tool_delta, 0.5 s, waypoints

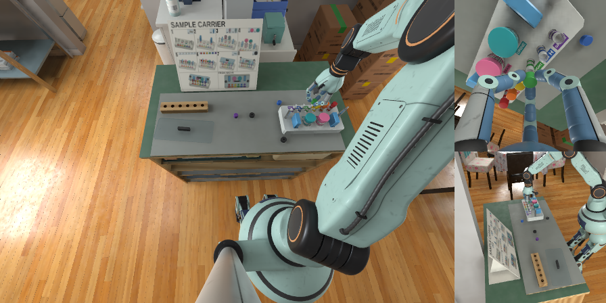R 390 547 457, 0 100 -1, -15 1 99, 18, tips 0 -17 146, 14 8 147, -15 9 146. Base. Camera 1493, 0 93 36, 100 0 0

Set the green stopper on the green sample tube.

R500500513500500500485t500507497i492496496m508496496 B500500500
